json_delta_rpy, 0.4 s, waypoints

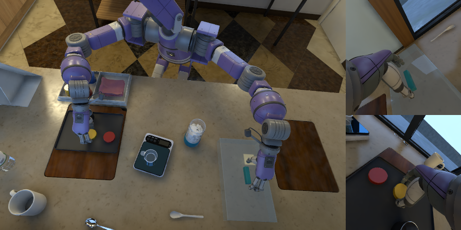R 688 -181 869, 0 0 -100, 97 26 0, 49, tips 15 14 124, 24 79 125, 6 79 125, -10 40 66. L 662 526 950, 0 0 -100, -97 -26 0, 88, tips 15 5 124, 24 -98 126, 7 -98 125, -10 -40 66. Base. Camera 944 216 1697, -50 -7 -86, -29 95 9

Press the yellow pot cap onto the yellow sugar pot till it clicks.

{"right": {"position": {"x": 0.0, "y": 0.0, "z": 4.0}, "grip": 0.32, "thumb": {"thumb_x": 1.9, "thumb_y": 24.4, "thumb_z": -4.9}, "index": {"index_x": -0.9, "index_y": -11.1, "index_z": -1.9}, "middle": {"middle_x": -1.0, "middle_y": -11.4, "middle_z": -2.8}, "ring": {"ring_x": 0.0, "ring_y": 0.0, "ring_z": -3.0}}, "left": {"position": {"x": -0.1, "y": 0.7, "z": 0.5}, "grip": 0.91, "thumb": {"thumb_x": 0.1, "thumb_y": -0.1, "thumb_z": 0.0}, "index": {"index_x": -0.6, "index_y": 0.1, "index_z": -0.6}, "ring": {"ring_x": 0.0, "ring_y": 0.0, "ring_z": 0.1}}, "base": {"forward": -0.4, "left": 0.1, "turn_left": 0.0}}
